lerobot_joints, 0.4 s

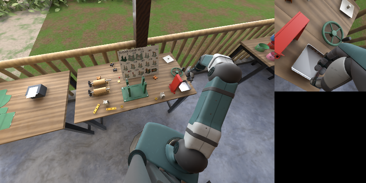R joints 0 57 69 46 -34, 671 -7 918, -38 -33 -86, 74 44 -50, 17, tips 15 31 125, 21 63 126, 4 63 125. Torso joints 692. Base. Head 26 61. Camera -1 202 1626, 44 21 -87, 44 -90 0
{"j1.pos": 0.1, "j2.pos": 56.5, "j3.pos": 69.0, "j4.pos": 46.4, "j5.pos": -33.6, "grip.pos": 18, "thumb_x.pos": 15.1, "thumb_y.pos": 30.6, "thumb_z.pos": 124.5, "index_x.pos": 20.8, "index_y.pos": 62.9, "index_z.pos": 125.5, "middle_x.pos": 4.1, "middle_y.pos": 63.0, "middle_z.pos": 125.4, "t1.pos": 691.8, "forward.pos": 0.0, "left.pos": 0.0, "turn_left.pos": 0.0, "pan.pos": 26.0, "tilt.pos": 60.7}

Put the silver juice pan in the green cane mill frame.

{"j1.pos": -0.4, "j2.pos": 66.7, "j3.pos": 54.7, "j4.pos": 58.4, "j5.pos": -42.5, "grip.pos": 18, "thumb_x.pos": 15.2, "thumb_y.pos": 30.2, "thumb_z.pos": 124.5, "index_x.pos": 21.1, "index_y.pos": 63.4, "index_z.pos": 125.7, "middle_x.pos": 4.2, "middle_y.pos": 62.9, "middle_z.pos": 125.5, "t1.pos": 691.9, "forward.pos": 0.0, "left.pos": 0.0, "turn_left.pos": 0.0, "pan.pos": 26.0, "tilt.pos": 60.7}
